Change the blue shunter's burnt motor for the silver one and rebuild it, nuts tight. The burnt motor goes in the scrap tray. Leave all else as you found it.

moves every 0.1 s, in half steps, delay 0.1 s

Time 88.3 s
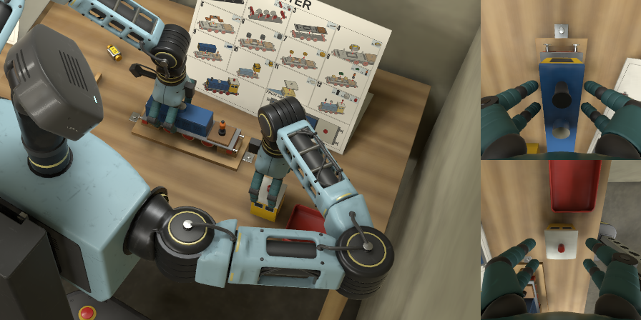C557 R531836454500600500465500406072t519456631i519544631m481544631r481456631e560778383 L480846500500600500535500594061t519539622i519462622m481462622r481539622e413753508

hold
hold
hold
R490494509500510500500 Lt500487488i500512488m500512488r500487488
R481488521500522500500e502490533
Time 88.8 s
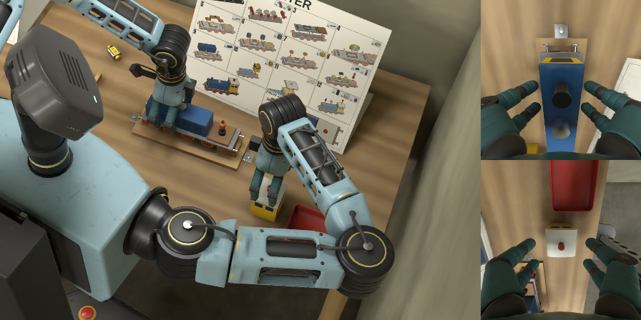C557 R531835454500600500465500406072t519456631i519544631m481544631r481456631e560778383 L480846500500600500535500594061t519539622i519462622m481462622r481539622e413753508

R474486535501546498500 Lt500489490i500511490m500511490e506496496
R470486544501572498500 Lt500499500i500501500m500501500r500501500
R470488548500598500500 Lt500494499i500510498m500510498r500490498
R474490550502614501500 Lt500486494i500522490m500522490r500478491
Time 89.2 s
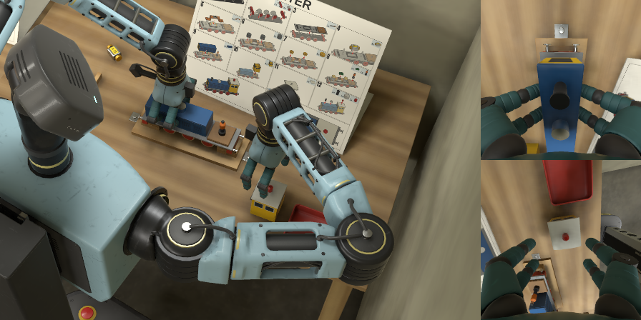C557 R528833459500600500440500420072t519456631i519544631m481544631r481456631e560777391 L480846500500600500535500594040t519528612i519472613m481472613r481529613e413752507

R477490549502624501500 Lt500480488i500529481m500529481r500471481
R479492548503628499500 Lm500527481
R479492543502630501500
R480494540500632500500e493496546 Lt500482489r500473482
